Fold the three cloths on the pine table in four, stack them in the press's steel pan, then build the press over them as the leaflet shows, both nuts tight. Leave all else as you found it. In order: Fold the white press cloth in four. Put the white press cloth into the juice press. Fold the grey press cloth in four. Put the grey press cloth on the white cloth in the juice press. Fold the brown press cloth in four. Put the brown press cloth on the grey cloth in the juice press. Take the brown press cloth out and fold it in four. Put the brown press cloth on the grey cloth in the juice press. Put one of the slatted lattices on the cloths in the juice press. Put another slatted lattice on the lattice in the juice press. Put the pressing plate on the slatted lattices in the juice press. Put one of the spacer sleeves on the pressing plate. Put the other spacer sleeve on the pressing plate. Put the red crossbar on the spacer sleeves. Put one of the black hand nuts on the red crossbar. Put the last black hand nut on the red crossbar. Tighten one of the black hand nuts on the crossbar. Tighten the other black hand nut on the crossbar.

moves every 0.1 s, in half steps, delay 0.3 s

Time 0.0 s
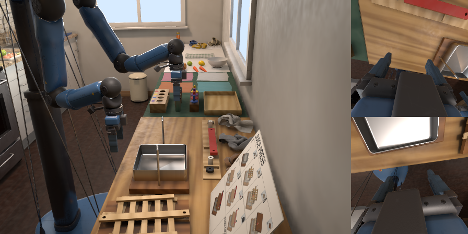C523 R439643519500600500498500400094e373606559 L497624599500600500498500400094e431591636

hold
B502499502
B508496508
B516492515
B523488521
B529485526
B532484529
B532484529
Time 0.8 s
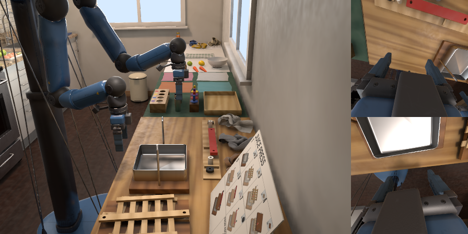C523 R448643519500600500502500400094e381606556 L503624602501600500502500400094e436591635

B530485528
B526487524
B520490519
B513494513
hold
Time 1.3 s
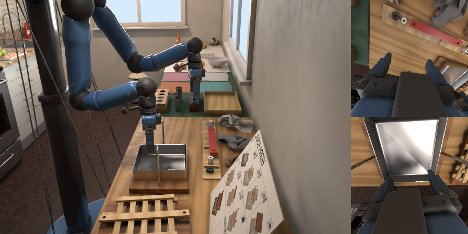C523 R475644520500600500512500401094e403606550 L521624608500600500512500401094e450591634

hold
hold
hold
hold
hold
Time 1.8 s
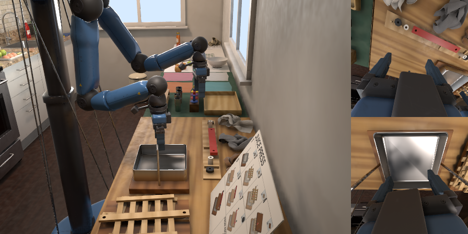C523 R480643521500600500515500401094e408606549 L524624610500600500515500401094e452591634

R525492500500500494497 L508500506500502494494
R548478501500498486493 L512498516500504489482
R566468503500498480500 L514496523500504486500
R581464506502496476487 L517494526500504480475
R590462510502496470500 L521494527500506477500
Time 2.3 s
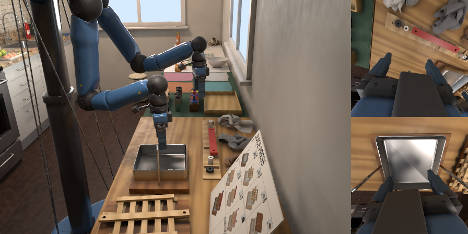C523 R485641521505600500515499401094e410606548 L525624611504600500513499401089e451592635

R593462513502496470496 L524494524500506477493
R590462519503496477500 L522494523500506480500
R586464526503496483495 L519494520502504484496
R581466541503494489500 L518494519502502487500
R577466554504494493496 L517492517500504489495
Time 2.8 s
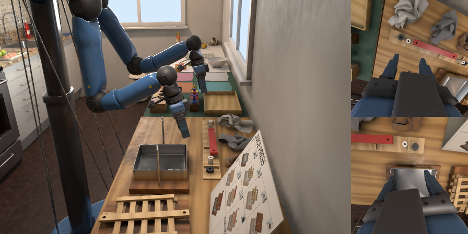C523 R509631524528596503518497402077e422607544 L531622618524597499507497400056e446595639

R577468565504494493500 L517492517500504489500
R574470573504494493495 L515492516500502489495
R571472579503494494500 L514492514500502489500
R571476579504494496496 L514492512502502487497
R569484578506496494500 L514494512500502489500
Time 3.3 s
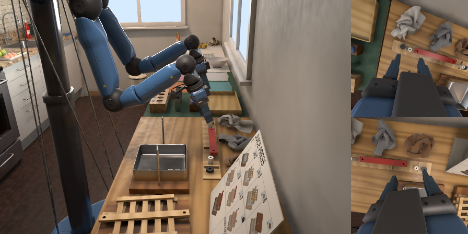C523 R529623538535593507523499403063e436605542 L535621623533594499504498400042e444596641

R568490576503496494500 L515494510500504492497
R565494576501496496500 L514494509502504493500
R564494575501496499495 L513494507502502493500
R561496575501496499500 L511494509502502493500
R561496577500496497500 L511494509502502493495
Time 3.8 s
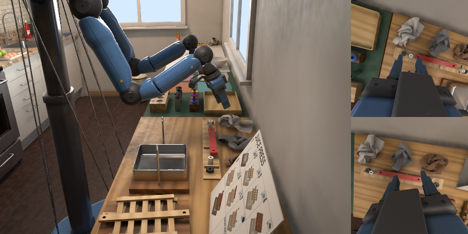C523 R549618560538592511527500404059e453600547 L539619626542591499501498400036e443597642

R559496579500496497500 L513494507500502494500
R559496582501496499495 L513496507500502494500
R557498582 L513496507502502493500
R557498582500498497500 L511496506502502493495
R550498574500496497500 L508496503
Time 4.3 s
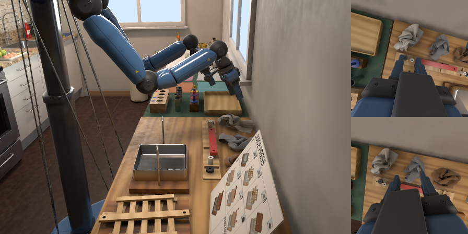C523 R566618582539591513531500405049e468592556 L543617628548588499499499400031e443597643

R541498566500496500497 L507496502500502497500
R532498553 L507496502501502496500
R522498537 L506498500
R511500517500500497500
hold
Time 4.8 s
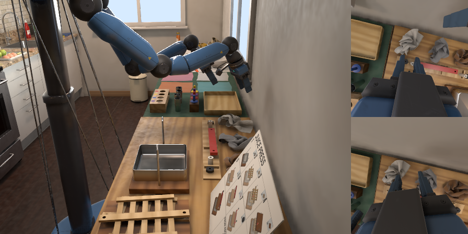C523 R580617604539591514533500406046e483576568 L546617629552585499498500400026e443597644

hold
hold
hold
hold
hold
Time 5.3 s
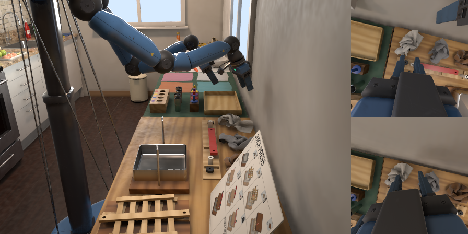C523 R581617606540591514533500406046e484574570 L546617629552585499497500400026e443597644

L499498501
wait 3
R500502500 L500502500
R500510500e500510500 L500512500e499512501
R500522500e500524500 L500524500e499526501
R500534500e500536500 L500534500e499538501
R500544500e500540500 L500542500e497542500
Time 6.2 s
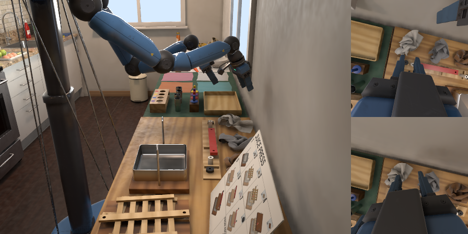C523 R582618606540591514533500406046e484575570 L546617629552585499497500400026e443598644

R500552500e499542499 L500552500e493544501
R500546500e500540500 L500548500e496542501
R500540500e500540500 L497540500e499542501
R499536501e500540500 L497536500e499542501
R497538500e500540500 L500540500e499542501
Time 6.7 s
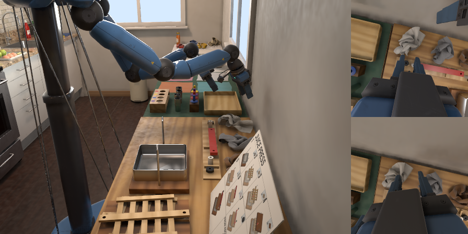C523 R582630606540591514533500406046e484586570 L546629629552585499497500400026e442609644

R499540499e500540500 L500540500e500540500
R500540500e501540499 L500540500e499540501
R500540500e500540500 L500538500e499540501
R500538500e500540500 L500538500e500540500
R500536500e501540499 L500536500e500540500
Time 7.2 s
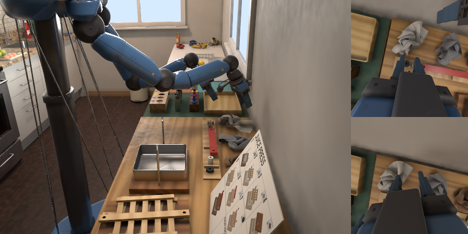C523 R581640606540591514533500406046e484595570 L546639630552585499497500400026e442618644

R500538500e500540500 L499538499e499542501
R500538500e500540500 L499538499e499542501
R499538499e500540500 L500540500e499542501
R500534500e500540500 L500534500e500540500
R500524500e503536500 L500522500e503536500
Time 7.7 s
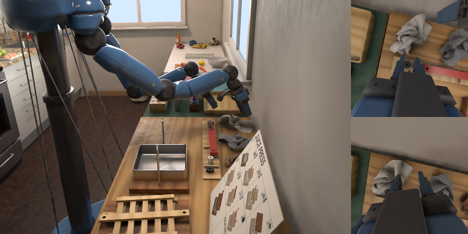C523 R582651606540591514533500406046e484606570 L546650629553585499497500400026e442629644

R499510501 L500510500
hold
hold
hold
hold
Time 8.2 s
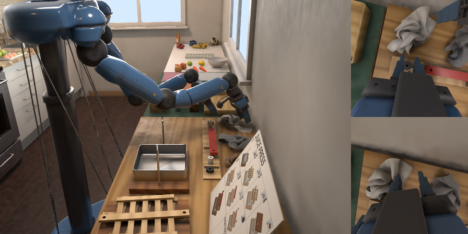C523 R582658606540591514533500406046e484615570 L546658629552585499497500400026e443638644

R504512501 L504512499499500499500
R508526503 L509526497
R513536504 L510534499
R514540506 L513536499
R514540506 L514536497
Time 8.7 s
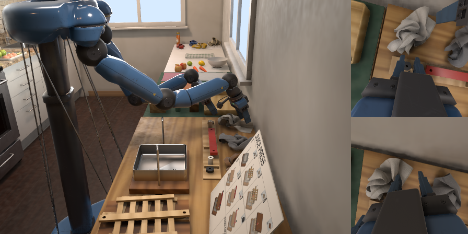C523 R582659606540591514533500406046e484615570 L547658629553585499497500400026e443638644

R513534507 L516534499
R510530504 L513530499
R510526504 L511526500
R508522503 L510520499
R506514503 L508514500
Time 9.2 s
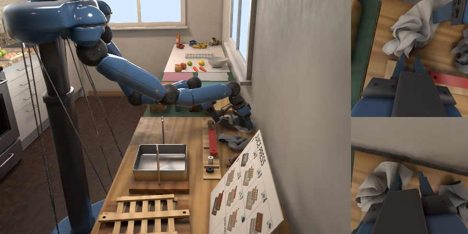C523 R586670608540591514533500406046e488610571 L550669629553585499497500400026e443638644

R503510500 L506508500
L503504500
R499508499
hold
hold
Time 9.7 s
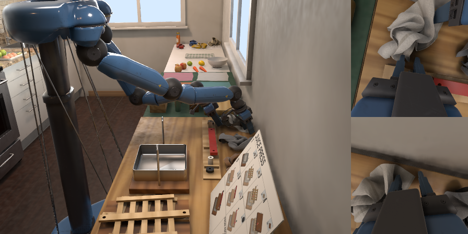C523 R588675609540591514533500406046e492604573 L553674629553585498497500400026e445638644

hold
hold
L503502500
L503504500
hold
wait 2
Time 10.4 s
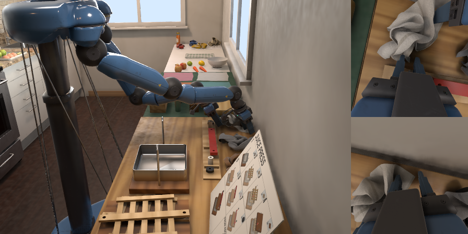C523 R588675609540590514533500406046e492604573 L553674629553585498497500400026e445637644

R499508499500500500493
hold
R499508499499500501500
hold
hold
hold
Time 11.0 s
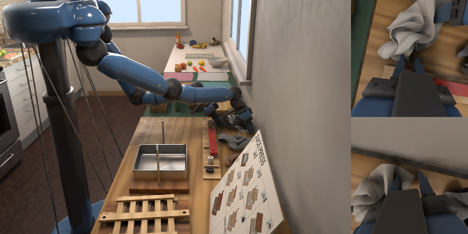C523 R588675609540590515534501406046e492605572 L553674629553585498497500400026e445637644

R499508499499500501493
hold
hold
R500506497500500500491
hold
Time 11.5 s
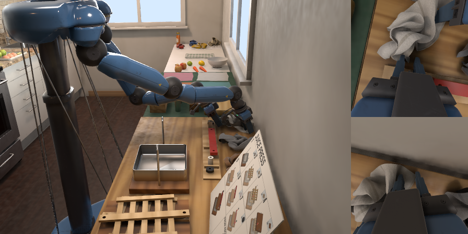C523 R588675609540591515534501406032e492604573 L553674629553585498497500400026e445637644

hold
hold
R497508497499500501493 L501500499500500500491
hold
hold
hold
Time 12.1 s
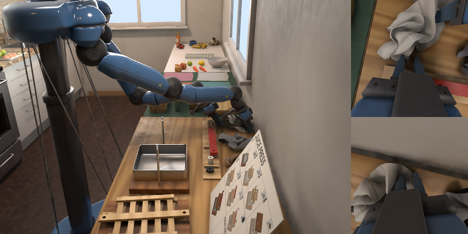C523 R588675609540590515534501406017e492604572 L553674629553585498497500400026e445637644

hold
hold
R499508499499500501494 L500500500500500500494
hold
hold
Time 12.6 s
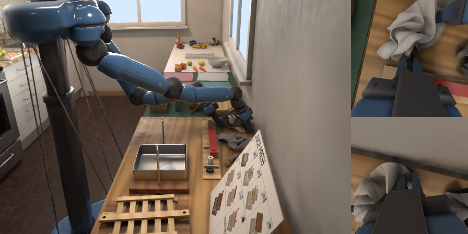C523 R588675609540591515534501406016e492604572 L553674629553585498497500400017e445637644

hold
R497508497500500500494 L501502501500500500494
R497508497500500500494 L501500501500500500494
hold
L501500499
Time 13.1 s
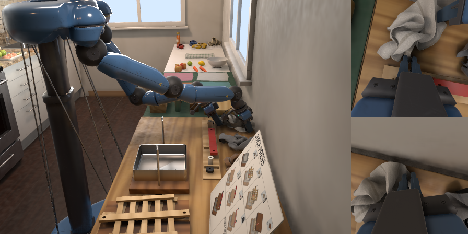C523 R588675609540591515534501406004e493603573 L553674629553585498497500400005e445638644

hold
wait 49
R492490497500506500500 L504484501503502500500
R486472494504510499500 L508464503504506499500
R485454493507512496500 L511450503504510499500
R482444490510516496500 L514444503506512500500
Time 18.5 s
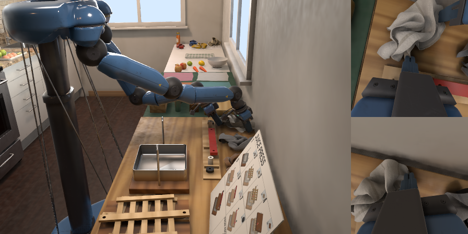C523 R588674609540590514532501405002e491606572 L554673629553585499497501400002e445637644

R480446488513522496500 L515448505511516497500
R482454487516528496500 L515456507514520497500
R485462487517528497500 L517462509516520496500
R486464486516528499500 L517466509516520496500
R486466486516528499500 L515470507516522496500
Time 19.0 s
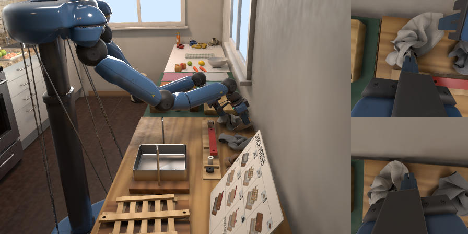C523 R583662606546587516518509402002e483617569 L557661630554584498485508401002e450635643

R488470484517528497500 L515472507516522496500
R488472484517528497500 L514472509514522495500
R488472484518528499500 L514474509514522495500
R490474484518528499500 L513476510516522496500
R490476484516528499500 L513478510516520496500
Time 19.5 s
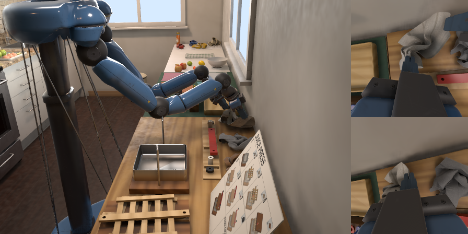C523 R580652602552584516491525403002e477624566 L562652632557582499466523409002e454632644

R489474483516528499500 L511476509514520495500
R490474484517528497500 L510476507514522495500
R490474484517528497500 L508474509516522496500
R490472484517526497500 L507474510516522496500
R490472484517526497500 L507474510517520495500
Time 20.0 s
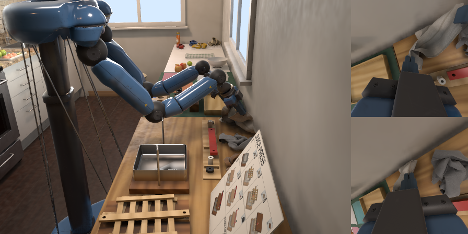C523 R577645598557580515466540415002e473627564 L565645635560580499449537422002e457630644

R490472487518526499500 L506472509518520496500
R490472487518526499500 L506470509518520496500
R492470486518526499500 L506472509517520495500
R490472487518526499500 L506472509517520495500
R490472487518526499500 L506472509518520496500
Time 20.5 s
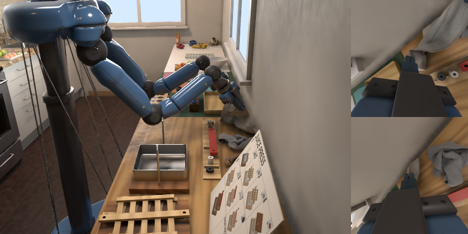C523 R574637594563577513448554434002e471630563 L567638637563578499437550441002e459629645

R490472487520526498500 L506472509518520496500
R492472486520528498500 L506472509518520496500
R492472486518528499500 L506472509517522495500
R493472487518526499500 L504472510517522495500
R493472487518526499500 L503472511520520495500
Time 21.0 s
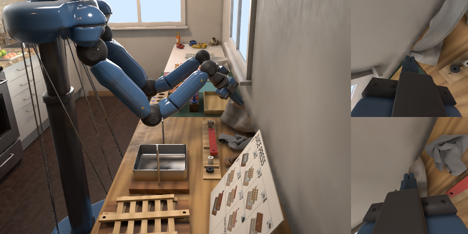C523 R572630590567574511435565461002e470631562 L569630640566575499430562464002e461627646

R493472487518526499500 L503472509518520496500
R493476490518524499500 L503476506516518496500
R494480491516520499500 L503478506513514496500
R496484493510516499500 L500482506510512496500
R497488494507512499500 L499488504509510497500
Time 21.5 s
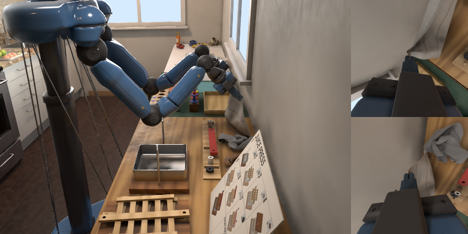C523 R569622586570571506429570494002e470630562 L570622643569572498428569492002e464625647

R497494497
L500498500
L500498500
hold
R500500500
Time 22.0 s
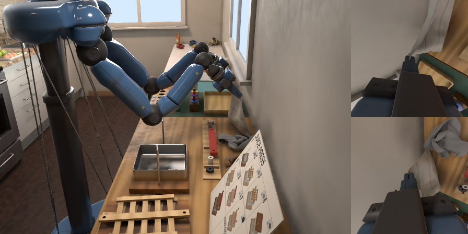C523 R569619585571570504430571504002e470630562 L570619643571571498429571502002e464625648

hold
hold
L497498500
hold
hold
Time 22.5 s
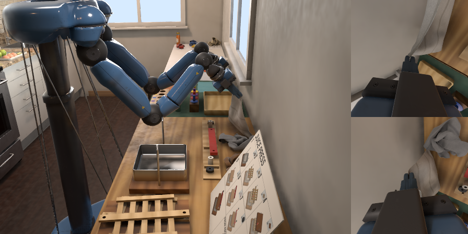C523 R569619585571570504429571504002e470630562 L570619643571571498429571502002e464624648

hold
hold
hold
hold
hold
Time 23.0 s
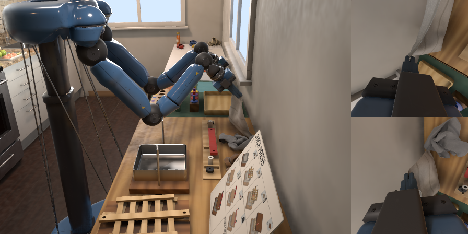C523 R569619585571570504429571504002e470630562 L570619643571571498429571501002e464625648

R500496500 L500496500
R500486500e500488500 L500486500e500488500
R500474500e499474499 L500474500e500474500
R499462499e499464499 L500462500e500462500
R497456500e503458500 L497454500e503458500
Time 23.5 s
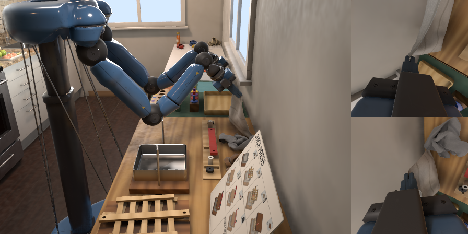C523 R569619585571570504429571504002e470630562 L570619643571571498429571501002e464624648

R497448500e504456501 L497448500e504456499
R500450500e504456501 L500450500e503456500
R500456500e503458500 L500456500e500458500
R500460500e500460500 L500460500e500460500
R500460500e500460500 L500460500e500460500
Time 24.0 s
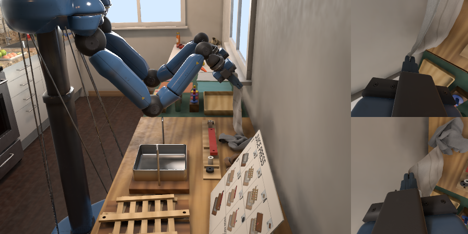C523 R569607585571570504430571504002e471620562 L570607643571571498429571501002e465614648

R500462500e499460499 L500462500e500460500
R500458500e500460500 L499458499e500460500
R497460500e500462500 L497460500e500462500
R497462500e499462499 L500462500e500462500
R500462500e500460500 L500462500e500460500
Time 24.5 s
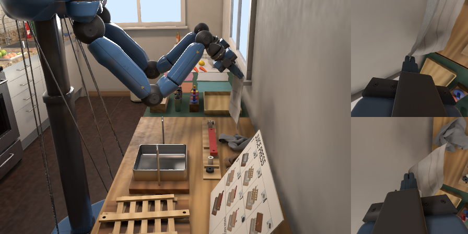C523 R569595585571570504429571504002e471608563 L570595643570571498429571501002e465603648

R500460500e500460500 L500460500e500460500
R500460500e500460500 L499460501e500460500
R500460500e500460500 L499460501e500460500
R500466500e497462500 L499466499e497462500
R499476499e494468497 L499476499e494468500
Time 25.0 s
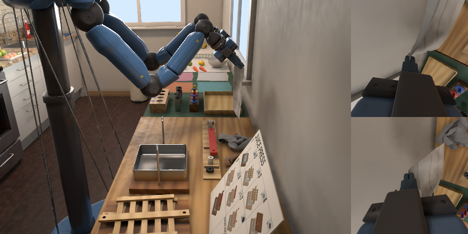C523 R569583585571570504429571504002e471595562 L570583643571571498429571501002e465590648

R497488500 L500488500
hold
hold
hold
hold
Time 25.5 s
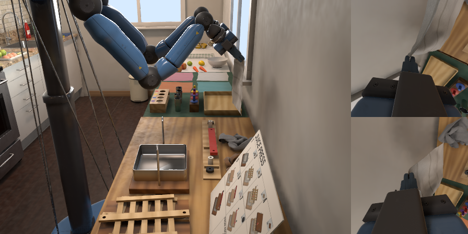C523 R569578585571570504429571504002e470589562 L570578643571571498429571502002e464583648

R500498500
hold
hold
hold
hold
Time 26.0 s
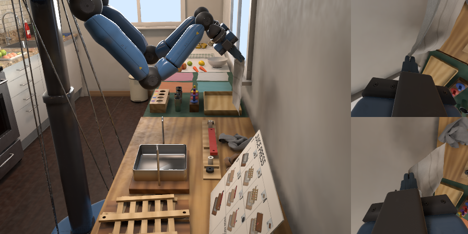C523 R569578585571570504429571504002e470589562 L570578643571571498429571501002e464583648

hold
hold
hold
hold
R482500498 L480500502
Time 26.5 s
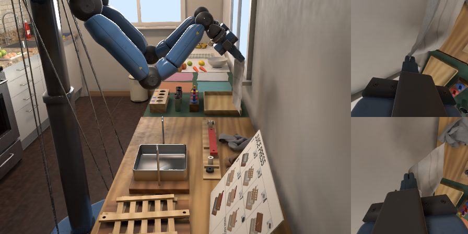C523 R569578585571570504429571504002e470589562 L570578643571571498429571501002e464583648

R462504498499502501500 L460504502500500503500
R443508499497502503500 L445508503
R434512497496502504500 L435512504500500503500
R429518499496502504500 L428518506501500504500
R429522499494502506500 L428522506500500506500
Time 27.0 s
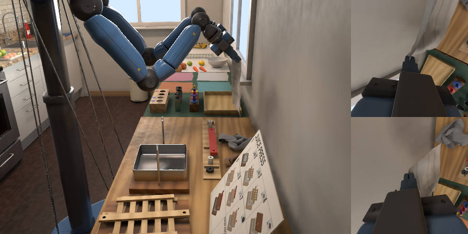C523 R562579584570571503429570504002e466592562 L563579644570572498428570501002e460587648

R434526497494502506500 L433526506500500506500
R439528498497502506500 L439530506500500506500
R443534499498502507500 L442536506501500507500
R445542498498500507500 L446540505500500508500
R448546498500500508500 L448546503500500508500
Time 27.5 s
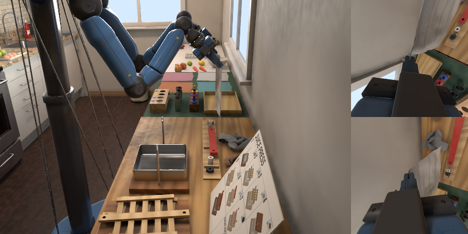C523 R545585584567574499426567502002e455598561 L546585645567574498426567502002e449594649

R452548499500500508500 L450550503501500507500
R455550499500500508500 L453550503501500507500
R455548499501500507500 L456548503500500508500
R458544499501500507500 L457544505500500508500
R460540499500500508500 L459540504501500507500
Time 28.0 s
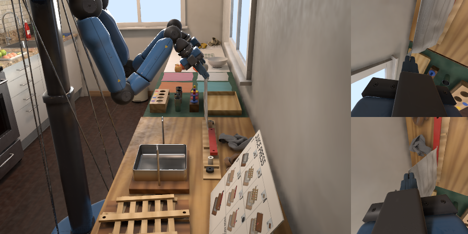C523 R529599583561579499421561502002e439604555 L530599646561579498421561502002e432602650

R462536501498500507500 L463536502500500506500
R463534499500500506500 L466532502500500506500
R465532501501500507500 L465532504500500508500
R465532501500500508500 L463532502500500508500
R463532499500502508500 L462532501500500508500
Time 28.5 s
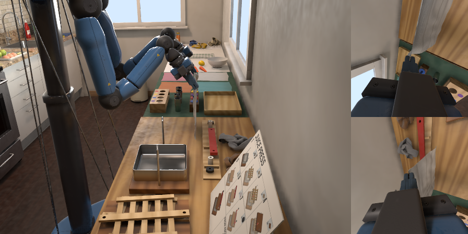C523 R518610583556583499417556502002e428606550 L519610647556583498417556502002e420605651

R460530499500502508500 L462530501500500508500
R459530501498500510500 L460528502501500510500
R459528501500500511500 L459528504501500510500
R460528499501500510500 L459528501501500510500
R459530501501500510500 L459528501501500510500
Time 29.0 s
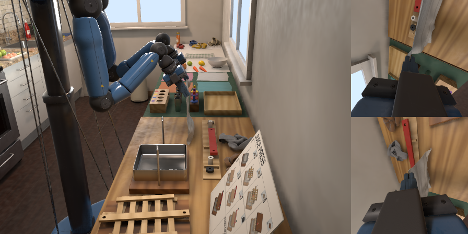C523 R507619584549587499413549502002e420607545 L508618647549587498413549502002e410607651

R459530501500500511500 L459530501501500510500
R459532501500500511500 L459532504500500511500
R459534501500500511500 L459536504500500511500
R459536501498500510500 L459538501501500510500
R459540501501500510500 L459540501501500510500
